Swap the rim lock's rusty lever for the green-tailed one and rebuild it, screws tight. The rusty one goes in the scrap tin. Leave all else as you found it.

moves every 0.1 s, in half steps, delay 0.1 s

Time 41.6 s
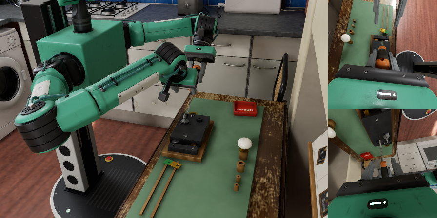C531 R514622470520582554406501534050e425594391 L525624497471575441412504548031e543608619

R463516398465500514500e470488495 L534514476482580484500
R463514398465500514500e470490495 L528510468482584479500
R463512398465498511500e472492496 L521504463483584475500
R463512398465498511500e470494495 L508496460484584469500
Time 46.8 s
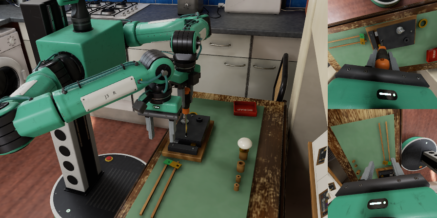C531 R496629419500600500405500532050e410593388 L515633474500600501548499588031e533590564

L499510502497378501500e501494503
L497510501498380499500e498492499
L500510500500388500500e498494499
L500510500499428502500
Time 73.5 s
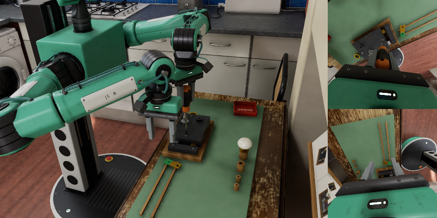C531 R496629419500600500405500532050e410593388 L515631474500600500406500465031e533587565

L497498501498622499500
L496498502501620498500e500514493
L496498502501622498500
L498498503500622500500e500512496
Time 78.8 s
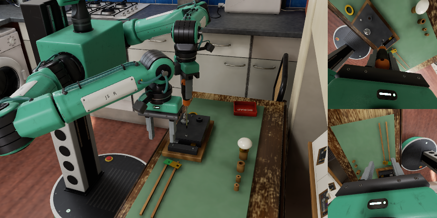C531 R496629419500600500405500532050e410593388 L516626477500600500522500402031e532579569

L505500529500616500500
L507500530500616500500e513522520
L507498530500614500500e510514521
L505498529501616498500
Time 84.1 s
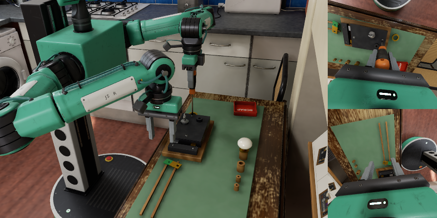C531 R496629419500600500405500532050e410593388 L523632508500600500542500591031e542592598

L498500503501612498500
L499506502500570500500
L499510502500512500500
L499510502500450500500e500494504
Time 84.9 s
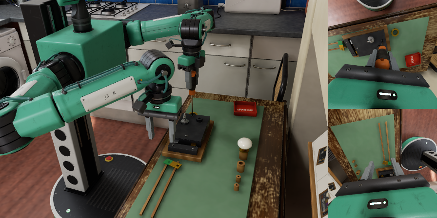C531 R496629419500600500405500532050e410593388 L523633508500600500556500583031e542593598

L501506503499376502500
L499506502500378500500
L499506502500376500500e496482502
L499506502500376500500
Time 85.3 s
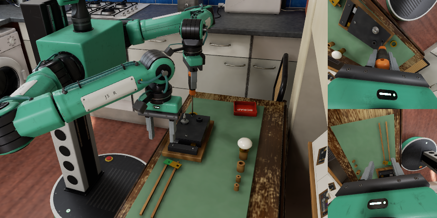C531 R496629419500600500405500532050e410593388 L523633508500600500472500596031e542590599

L499506502500378500500
L501506503500378500500e496482502
L501506503497376501500
L501506503498376499500e494476506
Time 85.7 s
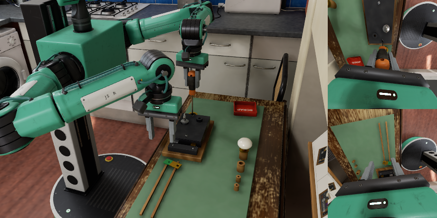C531 R496629419500600500405500532050e410593388 L523633508500600500408500539031e541585599

L501506503500378500500
L501506503500376500500e493476503
L501506503500376500500
L500506504498378499500e492474502
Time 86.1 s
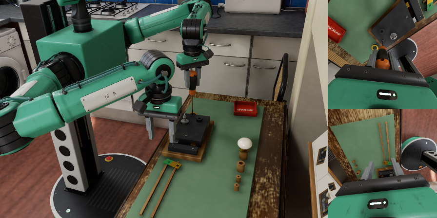C531 R496629419500600500405500532050e410593388 L523633508500600500418500443031e539578601

L500506504498378499500
L498506503500376500500e488468500
L499506502500376500500
L499506502500376500500
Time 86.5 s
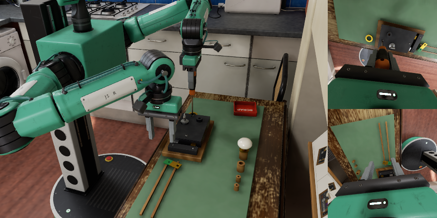C531 R496629419500600500405500532050e410593388 L523633509500600500493500400031e536571601

L500506504500386500500
L500506504500426500500e492480497
hold
L499506502501494498500
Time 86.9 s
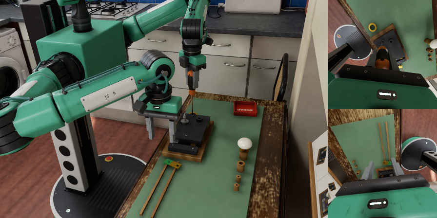C531 R496629419500600500405500532050e410593388 L523633509500600500553500415031e535568601

hold
L501506503
L500504504
L500496504
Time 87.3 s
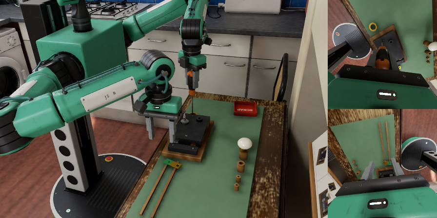C531 R496629419500600500405500532050e410593388 L523633509500600500555500417031e535567601

L500490504500506500500
L500488504500548500500
L499492502501594498500
L499498502501616498500e512532496
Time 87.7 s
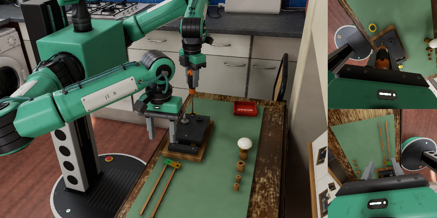C531 R496629419500600500405500532050e410593388 L523631509500600500534500406031e536570601

L499498502500622500500
L499498502500622500500e512532496
L499498502501622498500
L499498502501620498500
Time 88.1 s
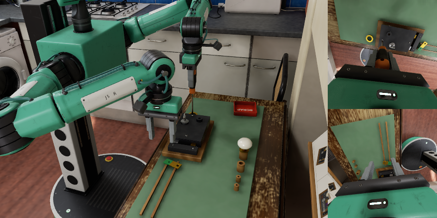C531 R496629419500600500405500532050e410593388 L523631509500600500458500409031e538575601

L499500502500622500500e509530494
L499500502500622500500
L499498502501622498500
L497498501501622498500e507526493
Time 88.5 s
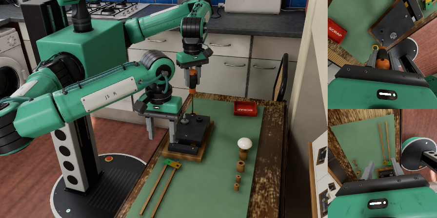C531 R496629419500600500405500532050e410593388 L523631508500600500401500487031e540583600

L497498501500620500500
L498498503500622500500e505522496
L498500503500622500500
L499498502499620497500
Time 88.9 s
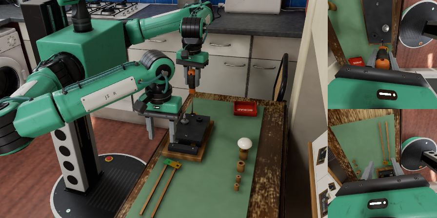C531 R496629419500600500405500532050e410593388 L523631508500600500421500561031e541586599

L499500502499622497500e503518495
L498498503500622500500
L498498503500620500500
L499498502500620500500e503520495
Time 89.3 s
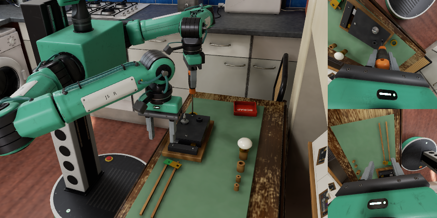C531 R496629419500600500405500532050e410593388 L523631508500600500498500600031e542590599

L499498502501622498500
L498498503501622498500
L498500503500612500500e502516497
L501506503500568500500
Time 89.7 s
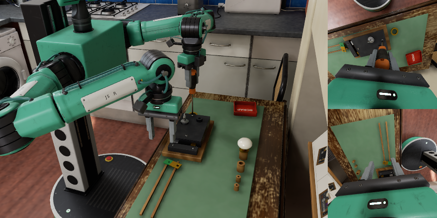C531 R496629419500600500405500532050e410593388 L523631508501600500577499564031e542595597

L501510503500514500500
L498510503500452500500
L499508502500404500500
L499506502500382500500e499490502
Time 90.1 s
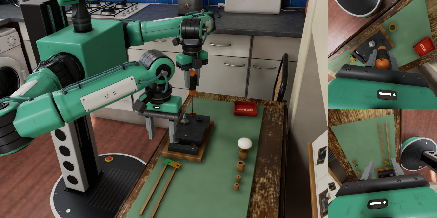C531 R496629419500600500405500532050e410593388 L523633508500600500580500559031e543595598

L499506502500378500500
L499506502500376500500e498484503
L499506502499378502500
L501506503499378502500
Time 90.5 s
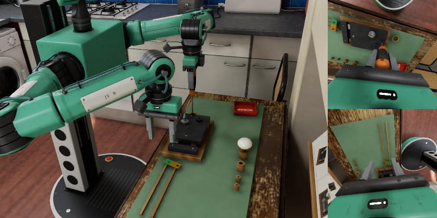C531 R496629419500600500405500532050e410593388 L523633508500600500516500599031e542592598

L499506502500376500500e498484503
L499506502500376500500
L499506502498376499500
L501506503497378501500e495480504
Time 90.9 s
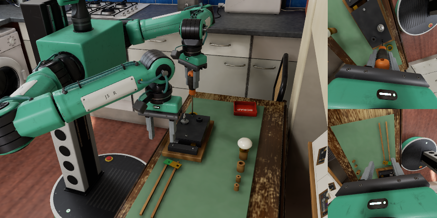C531 R496629419500600500405500532050e410593388 L523633508500600500433500574031e542589599

L501506503497378501500
L501506503500378500500
L501506503500378500500e494480501
L501506503500378500500
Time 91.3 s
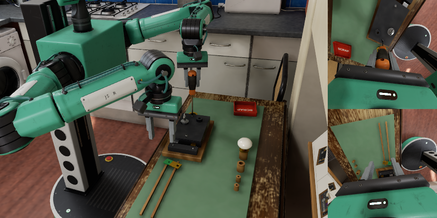C531 R496629419500600500405500532050e410593388 L523633508500600500400500494031e541584600

L500506504498378499500
L500506504498378499500e493476503
L500506504500376500500
L498506503500376500500e491472499
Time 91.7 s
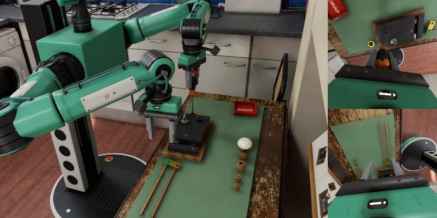C531 R496629419500600500405500532050e410593388 L523633509500600500441500419031e539579601

L498506503500376500500
L498506503500378500500e488468497
L500504504500386500500
L498506503500428500500
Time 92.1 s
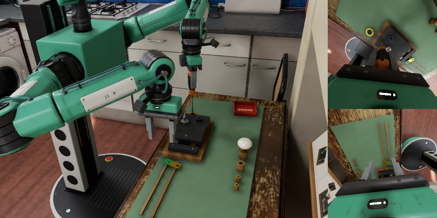C531 R496629419500600500405500532050e410593388 L523633509500600499536499407031e536571602

L501506503502472501500
hold
hold
L498496503
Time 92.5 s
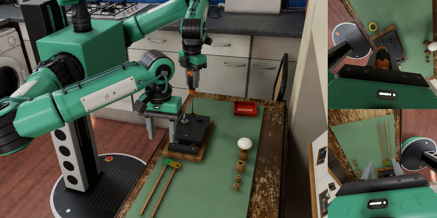C531 R496629419500600500405500532050e410593388 L523633509500600500555500417031e536570601

L498488503501508498500
L498486503501548498500
L499492502501594498500e509522496
L499498502500616500500e512530496
